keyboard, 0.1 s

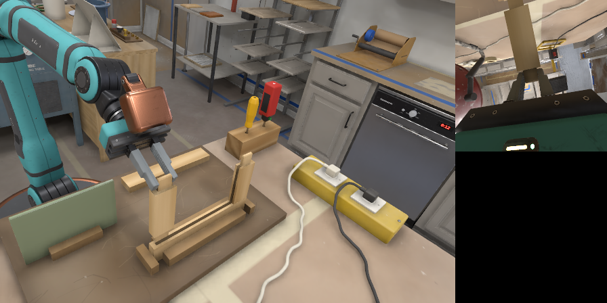R -61 358 406, 61 44 -66, 73 0 68, 27. Camera 584, 9 57 82, 99 -15 0

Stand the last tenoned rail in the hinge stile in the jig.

> f2 e1 x26
